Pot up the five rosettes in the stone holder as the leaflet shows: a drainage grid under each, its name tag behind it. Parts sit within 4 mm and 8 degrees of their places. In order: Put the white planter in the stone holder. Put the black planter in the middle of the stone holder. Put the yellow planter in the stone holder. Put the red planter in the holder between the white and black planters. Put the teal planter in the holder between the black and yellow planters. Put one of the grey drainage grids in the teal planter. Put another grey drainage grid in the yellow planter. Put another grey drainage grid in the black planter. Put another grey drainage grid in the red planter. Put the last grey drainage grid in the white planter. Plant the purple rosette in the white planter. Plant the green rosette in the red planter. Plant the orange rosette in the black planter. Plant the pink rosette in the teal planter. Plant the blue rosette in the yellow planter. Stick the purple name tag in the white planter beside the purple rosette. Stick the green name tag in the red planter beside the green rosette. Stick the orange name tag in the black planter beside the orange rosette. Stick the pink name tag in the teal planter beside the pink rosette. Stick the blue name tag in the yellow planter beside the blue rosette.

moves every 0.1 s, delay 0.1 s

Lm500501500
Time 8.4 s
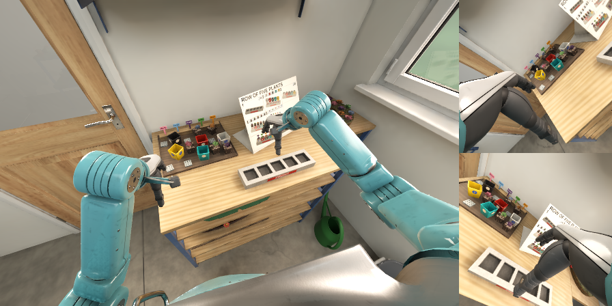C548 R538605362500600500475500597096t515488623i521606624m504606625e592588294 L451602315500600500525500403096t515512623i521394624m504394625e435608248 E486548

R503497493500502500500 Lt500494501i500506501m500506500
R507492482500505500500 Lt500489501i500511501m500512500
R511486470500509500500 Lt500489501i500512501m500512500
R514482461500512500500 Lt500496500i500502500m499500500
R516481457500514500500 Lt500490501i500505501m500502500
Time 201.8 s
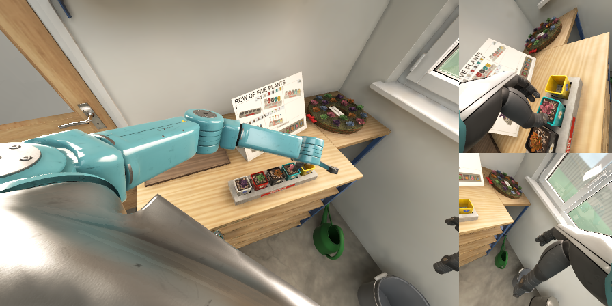C552 R607591266500600500577500564096t515488623i521606624m504606625e613581193 L561630344501600500471500404039t515480624i521427625m504426625e480570327 E532552

L453485516500486500500e465496517
L448496517500485501500e462500513
L446500518499484501500e461501510
L447501518499484501500e461501508
L447501518500484501500e462500506
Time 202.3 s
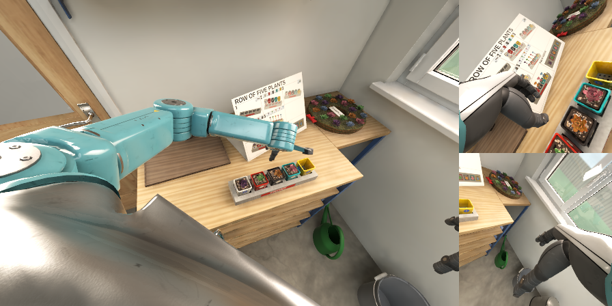C552 R607591266500600500577500564096t515488623i521606624m504606625e613581193 L534626353501600500498500400039t515480624i521427625m504426625e460569334 E532552

L447501519500483501500e463499504
L448500521500482500500e464497503
L449501522500482501500e466496501
L450500523500482501500e469494500
L451500525500482501500
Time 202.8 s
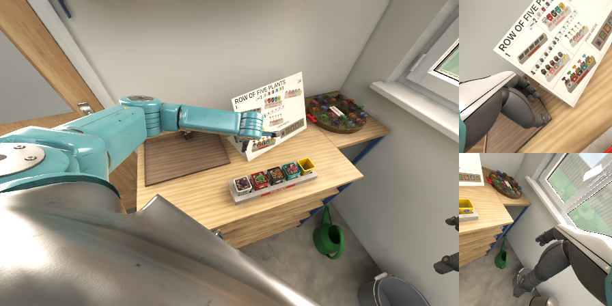C552 R607590266500600500577500564096t515488623i521606624m504606625e613581193 L506626365501600500530500405039t515480624i521427625m504426625e441567335 E532552

L451500526500482500500
L452500528500482500500
L453500530499482501500
L454500532500483501500
L455500533500483500500e486492499
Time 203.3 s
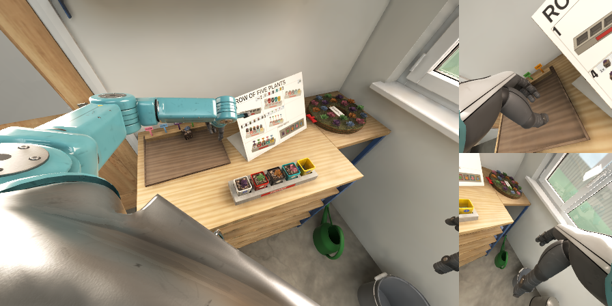C552 R607590266500600500577500564096t515488623i521606624m504606625e613581193 L481626380500600500560500420039t515480624i521427625m504426625e429565333 E532552

L456500533500483500500e490491500
L457500534500484500500
L457500535501485500500
L457500535501485501500
L458504534501486501500
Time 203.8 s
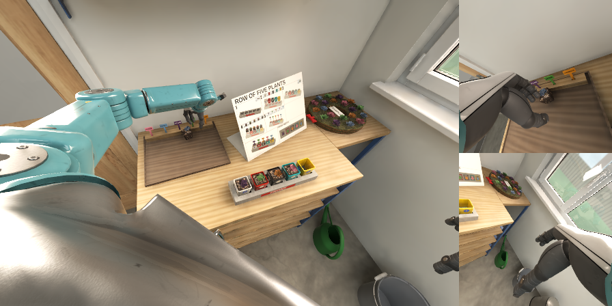C552 R607591266500600500577500564096t515488623i521606624m504606625e613581193 L457626398500600499581499441039t515480624i521427625m504426625e426562334 E532552

L461512532500487500500
L471519524500490500500
L486523512501494501500
L497521503501497501500
L501513500
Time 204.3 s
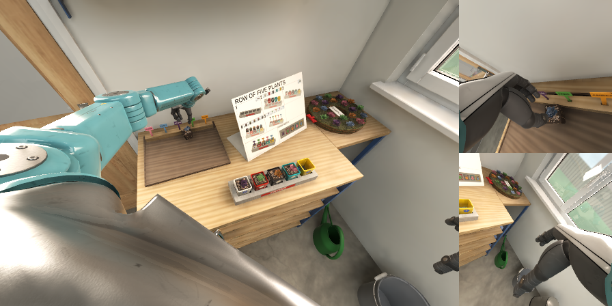C552 R607591266500600500577500564096t515488623i521606624m504606625e613581193 L445636408500600499589499455039t515480624i521427625m504426625e435565335 E532552

hold
hold
hold
hold
L500509500t500498500i500501500
L500518500501500500500t500494500i500504500m500502500
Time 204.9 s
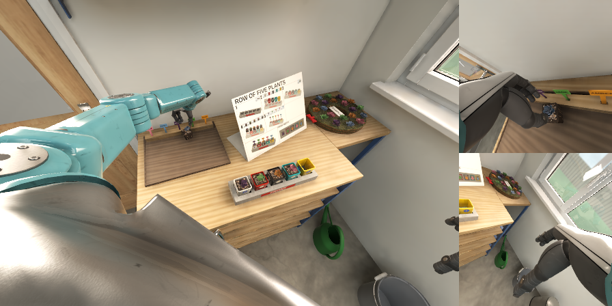C552 R607591266500600500577500564096t515488623i521606624m504606625e613581193 L445637409500600500589500455039t515480624i521427625m504426625e437567334 E532552

L501522500t500499500i500501500m500501500
L501522500i500499500
L501517500
L500512500
L499506500
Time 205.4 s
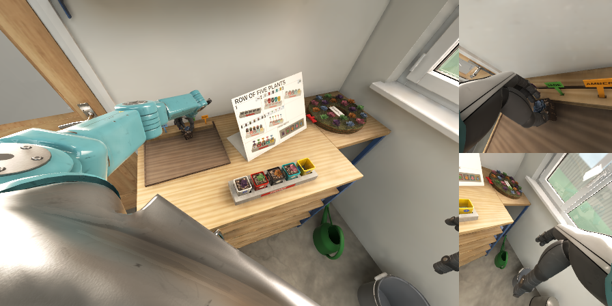C552 R607591266500600500577500564096t515488623i521606624m504606625e613581193 L445647409500600500589500455037t515479624i521427625m504427625e444571333 E532552

hold
L500500500
hold
Lt500498500i500502500m500503500
Lt500496500i500505500m500505500
Lt500496500
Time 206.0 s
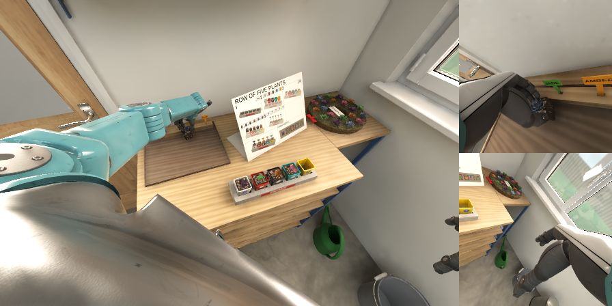C552 R607591266500600500577500564096t515488623i521606624m504606625e613581193 L445648408500600500589500455033t515477624i521429625m504430625e444571333 E532552

Lt500496500i500505500m500505500
Lt500496500i500505500m500505500
Lt500496500i500505500m500505500
Lt500496500i500505500m500505500
Lt500496500i500505500m500505500
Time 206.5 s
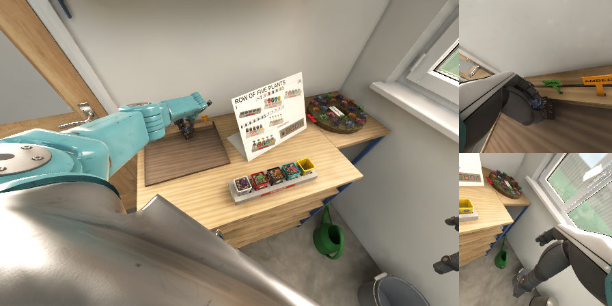C552 R607591266500600500577500564096t515488623i521606624m504606625e613581193 L445648408500600500589500455020t515472624i521437625m504437625e444571333 E532552

Lt500496500i500505500m500505500
Lt500496500i500505500m500505500
Lt500495500i500505500m500505500
Lt500497500i500501500m500505500
Lt500500499m500506500
Lt500496499i500503499m500502499
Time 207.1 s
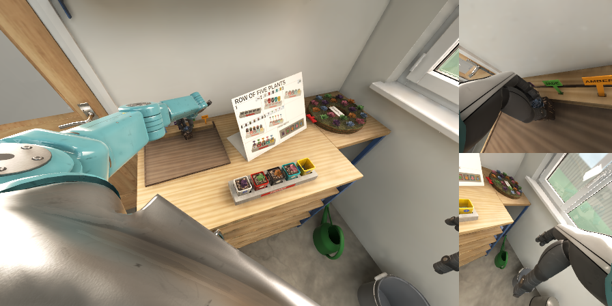C552 R607591266500600500577500564096t515488623i521606624m504606625e613581193 L445648409500600500589500455012t515470625i521442626m504444626e444571333 E532552

Lt500491498i499506498
Lt501487497i499508498m500503498
Lt501487497i499508498m500504498
hold
Li500508497
hold
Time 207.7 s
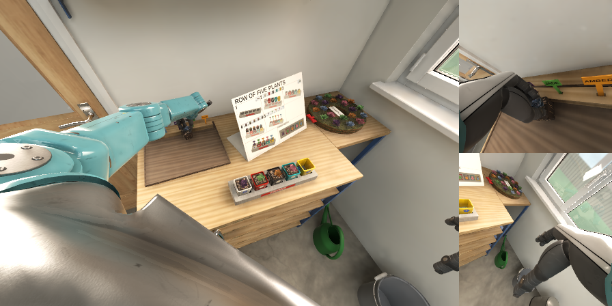C552 R607591266500600500577500564096t515488623i521606624m504606625e613581193 L445648409500600500589500455009t515468625i521443626m504445626e444571333 E532552

hold
L499488500
L500475500e478486504
L501460500500504500500
L505452497500509500500
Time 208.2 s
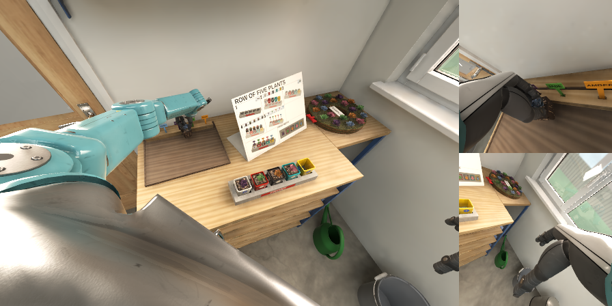C552 R607590266500600500577500564096t515488623i521606624m504606625e613581193 L445641408500600501589500454008t515467625i522444625m504445625e436566334 E532552

L515453490500513500500
L528461482499516500500
L539476475499517500500
L546489471499518499500e494496499
L548497470499518499500e500499500
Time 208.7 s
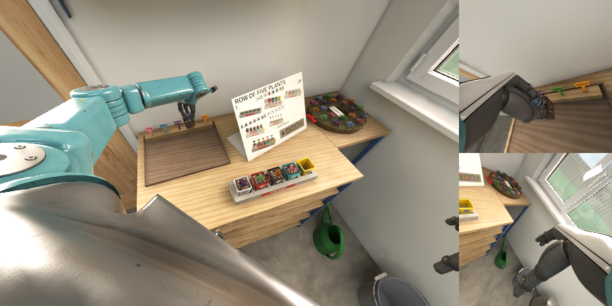C552 R607590266500600500577500564096t515488623i521606624m504606625e613581193 L458622400500600501574501433008t515467625i522444626m504445625e424560333 E532552

L548499470500519500500e505502501
L548500470500519500500e508504502
L547500471499519500500
L546500473499519500500
L546500474500519500500
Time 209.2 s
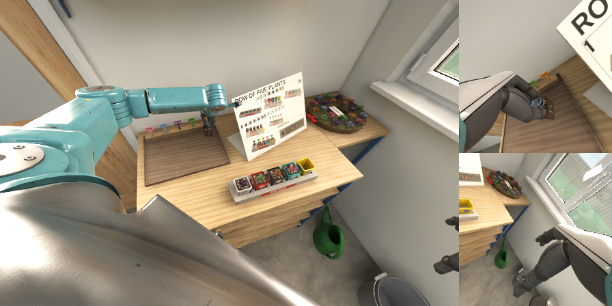C552 R607590266500600500577500564096t515488623i521606624m504606625e613581194 L483622384500600500546500411008t515467625i522444626m504445625e429562334 E532552

L545500475500519499500
L545500476499520499500e519503503
L546500478499520500500e523501504
L547499479500519500500
L547500480500519500500
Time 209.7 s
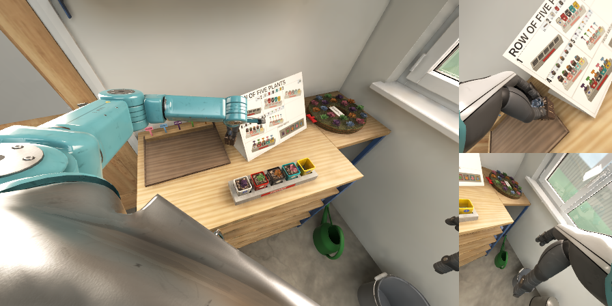C552 R607590266500600500577500564096t515488623i521606624m504606625e613581193 L508622371500600500512500401008t515467625i522444626m504445625e440564336 E532552

L548499482500519499500
L549499483500519499500
L550500483500519500500e532500500
L552500483500519500500e535498499
L553499485500519499500e536498497
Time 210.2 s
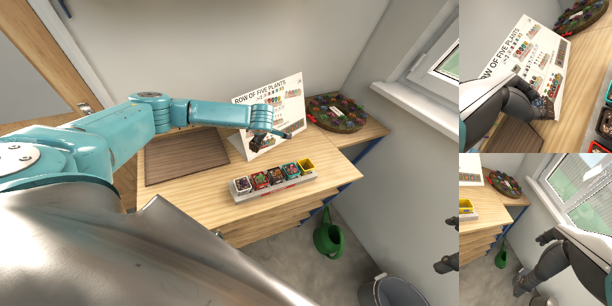C552 R607590266500600500577500564096t515488623i521606624m504606625e613581194 L534622362500600500477500403008t515467625i522444626m504445625e457565336 E532552

L554500486500519499500e537499494
L554499486500518499500e540498491
L555499486500517499500e541497488
L555500487500517499500e543496485
L554503487500516500500
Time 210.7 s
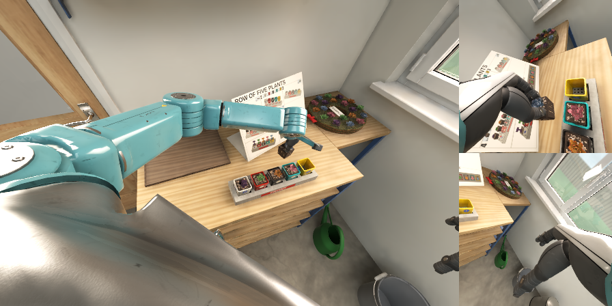C552 R607590266500600500577500564096t515488623i521606624m504606625e613581193 L564622354500600499446500416008t515467625i522444626m504445625e479564330 E532552

L550506488500514500500
L535512492501509499500
L518516496501505499500
L506514499
L502508500
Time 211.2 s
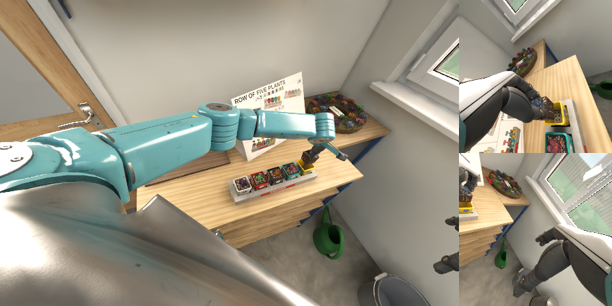C552 R607590266500600500577500564096t515488623i521606624m504606625e613581194 L582627349500600500431500427008t515467625i522444626m504445625e494565320 E532552

hold
hold
hold
hold
L499507499
L499515499499501500500
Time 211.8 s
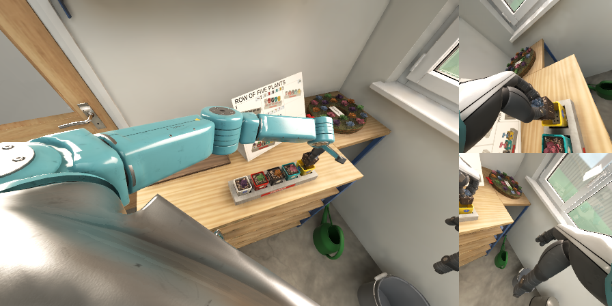C552 R607590266500600500577500564096t515488623i521606624m504606625e613581193 L583629349501600500431500427008t515467625i522444626m504445625e495566319 E532552

L500519499
L500519499
L500517499i499508497m501503499
L500515500
L500511501
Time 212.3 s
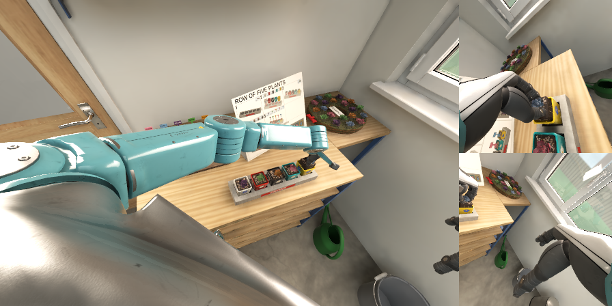C552 R607590266500600500577500564096t515488623i521606624m504606625e613581193 L582639349500600499431499428009t515467625i522444625m504445626e497570315 E532552

L500508500
hold
hold
hold
L499500500t500494499i499504499m500501500
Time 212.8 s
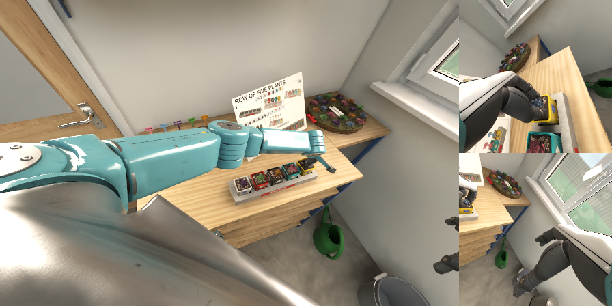C552 R607590266500600500577500564096t515488623i521606624m504606625e613581193 L582641349500600499431500428009t515467625i522444625m504445626e498571314 E532552

Lt500501500i500501500m500501500
Li500499500m500499500
Lt500501500i500498500m500498500
Lt500501500i500497500m500497500
Lt500502500i500497500m500497500
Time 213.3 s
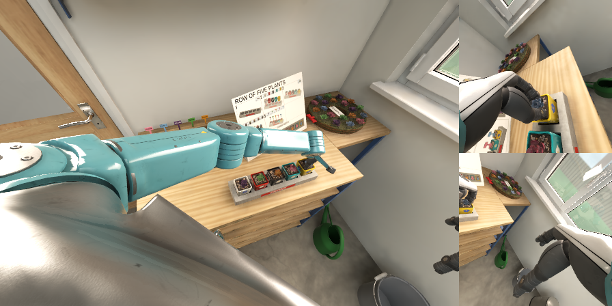C552 R607590266500600500577500564096t515488623i521606624m504606625e613581193 L582642349500600499431500428013t515470625i522441626m504443626e497571314 E532552

Lt500507499i500490499m500491499
Lt500512500i500484499m500482500
Lt500509500i499484499m500481499
Lt500504500i499493500m500490500
Li500500501m500499500
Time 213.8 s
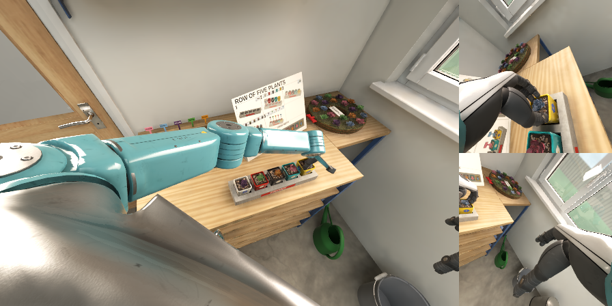C552 R607590266500600500577500564096t515488623i521606624m504606625e613581193 L582641349500600499431500428042t515480625i521424625m504423625e497571314 E532552

hold
L500492500m500503500
L500478500i500501500
L491467502500498500500e482487524
L475465504500495501500e468486532
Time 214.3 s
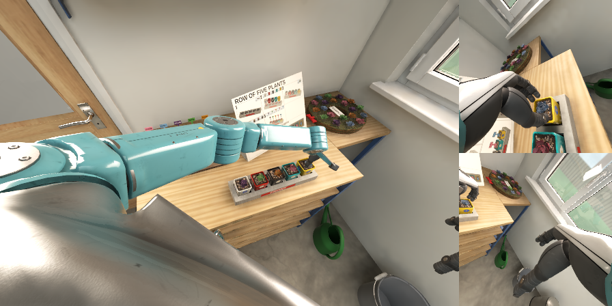C552 R607591266500600500577500564096t515488623i521606624m504606625e613581193 L581633349501600499431500427039t515480625i522426626m504426625e493568319 E532552

L459474505500492501500e457492533
L449487505500491500500e451499528
L445496506499491500500e449502522
L443499507499491501500e449502517
L443501507499490501500e450502512
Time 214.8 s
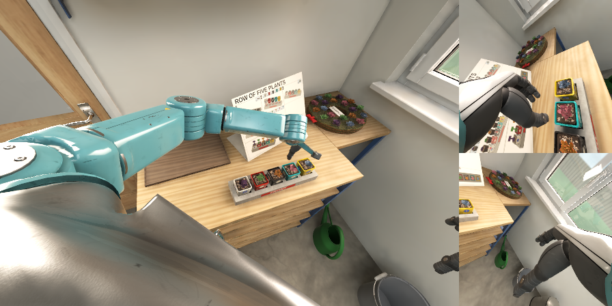C552 R607590266500600500577500564096t515488623i521606624m504606625e613581193 L555626352501600500444500417039t515480625i522426626m504426625e468566333 E532552

L443501507499489500500e451500508
L443501507499489500500e452498505
L443501508500489501500
L444501511500489501500
L445501513500489501500
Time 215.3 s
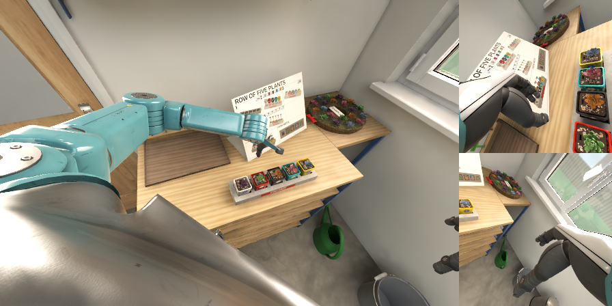C552 R607591266500600500577500564096t515488623i521606624m504606625e613581193 L525626357501600500461500408039t515480625i521426626m504426625e442566335 E532552

L446501515499488501500
L446500517499488501500e461488495
L447500520500488500500e462486493
L448500523500488500500e464487491
L450500525500488500500e468488490
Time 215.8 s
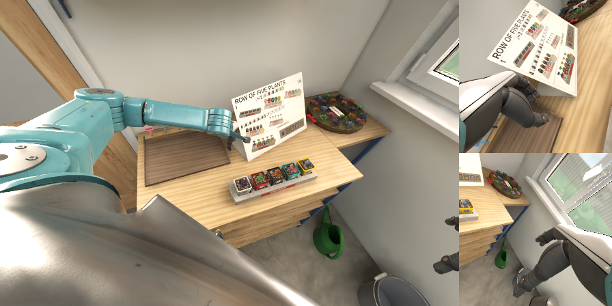C552 R607591266500600500577500564096t515488623i521606624m504606625e613581193 L497626367501600500482500402039t515480625i522426626m504426625e421561332 E532552

L450501527500489501500
L452500529500489501500
L453500531500489500500
L454500533500489500500
L456500535500489500500
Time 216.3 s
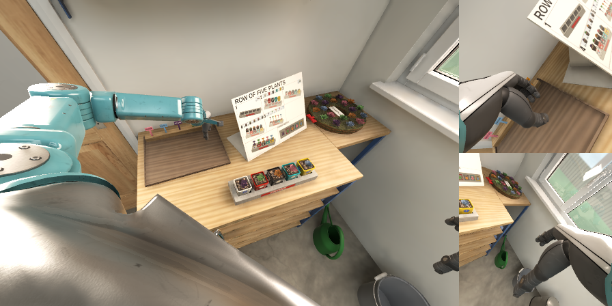C552 R607591266500600500577500564096t515488623i521606624m504606625e613581193 L471626382501600500503500400039t515480625i521426626m504426625e408555327 E532552

L457500537500489500500
L457500537501490500500
L457499537501490500500e499495501
L458500536500490501500e503496503
L458501537500491501500
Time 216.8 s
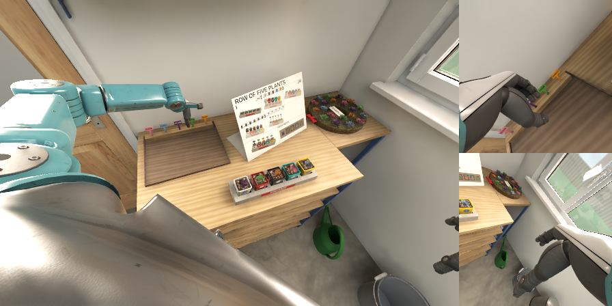C552 R607590266500600500577500564096t515488623i521606624m504606625e613581194 L448626402501600499522499402039t515480625i521426626m504426625e407553326 E532552

L459504536501492500500
L466509529501493500500
L480516517
L492516508501498501500
L497510503
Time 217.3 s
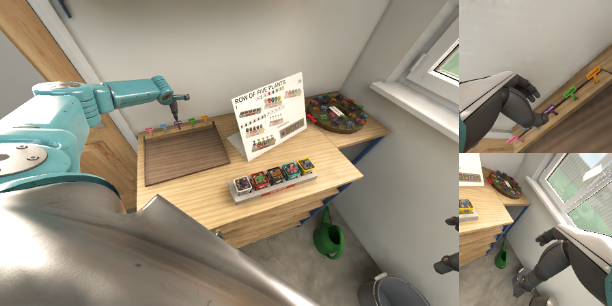C552 R607590266500600500577500564096t515488623i521606624m504606625e613581193 L433631415500600500532500405039t515480625i521426626m504426625e413557329 E532552

L499504501
L500502500
hold
hold
hold
L500512500t500495500i500506500m500505500
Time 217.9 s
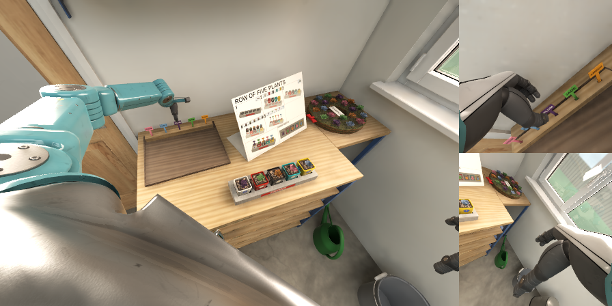C552 R607590266500600500577500564096t515488623i521606624m504606625e613581193 L433633415500600500532500405039t515480625i521426626m504426625e413557329 E532552

L500524501499499499500
L500525501t500495500i500506500m500505500
L500518500500500500500t500495500i500505500m500505500
L500510499t500495500m500504500
L500503500t500497499i500504499m500501500
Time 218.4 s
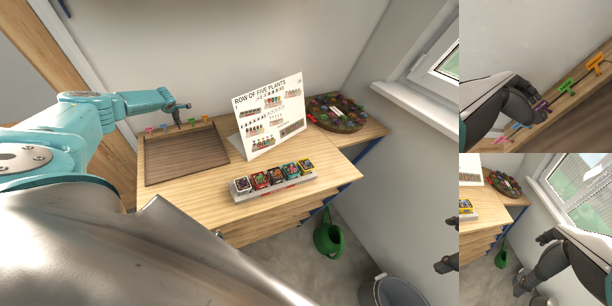C552 R607590266500600500577500564096t515488623i521606624m504606625e613581193 L433642415501600499532499405025t515473625i521434626m504434625e418563330 E532552

Lt500498500i500501500m500501500
Lm500501500
Lt500499500i500502500m500503500
Lt500495500i500506500m500505500
Lm500505500
Lt500496500i500506500m500505500
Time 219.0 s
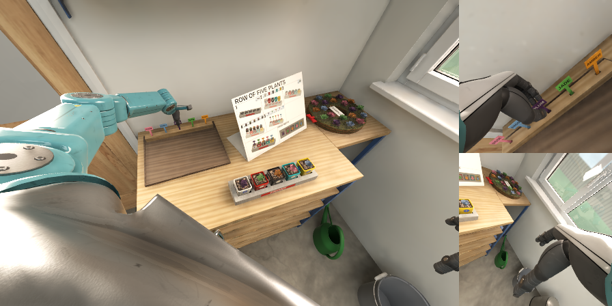C552 R607590266500600500577500564096t515488623i521606624m504606625e613581194 L433643415501600500532499405015t515468624i522440626m504438625e418563330 E532552

Lt500496500i500506500m500505500
Lt500496500i500506500m500505500
Lt500496500i500506500m500505500
Lt500495500m500505500
Lt500495500m500504500
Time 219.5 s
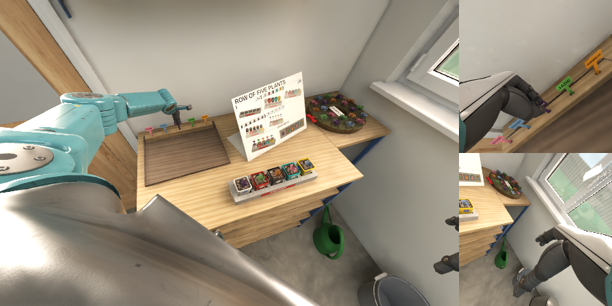C552 R607590266500600500577500564096t515488623i521606624m504606625e613581193 L433643415501600500532499405001t515463625i522448626m504446625e418563330 E532552

Lt500497498i499504498m500501499
Lt501491496i499508497m500502498
Lt501485494i498511495m500504497
hold
L500499500i499510496
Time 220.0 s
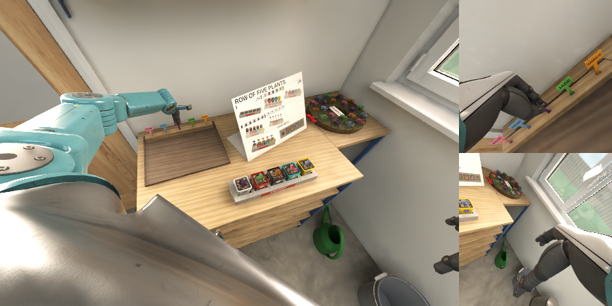C552 R607590266500600500577500564096t515488623i521606624m504606625e613581193 L433643415501600500532499405000t515461624i521450625m504448625e418563330 E532552

L500492500
L500483500t502486495i500511496
L500476500
L501471499
L506464494500499500500e484479497
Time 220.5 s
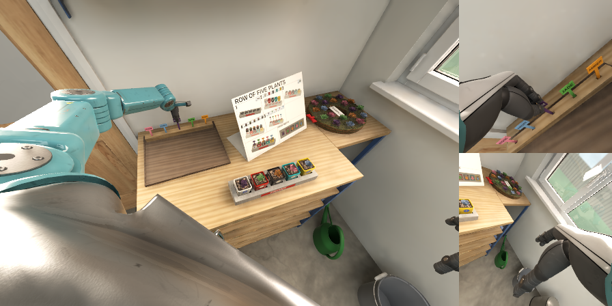C552 R607590266500600500577500564096t515488623i521606624m504606625e613581193 L433635415500600500532500405000t515461624i522450625m504448625e414558329 E532552

L512458488
L521466477500499500500
L531479467
L536491462500499500500
L538498460
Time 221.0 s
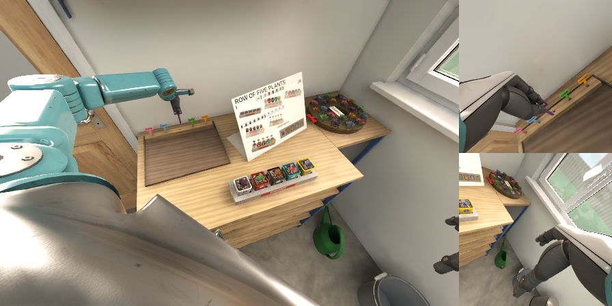C552 R607590266500600500577500564096t515488623i521606624m504606625e613581194 L444619404500600501534501406000t515461624i522450625m504448625e406551326 E532552

L538501460499498500500
L539501460499498500500
L539501460
L539501460500499500500e514506508
L538501460500498500500
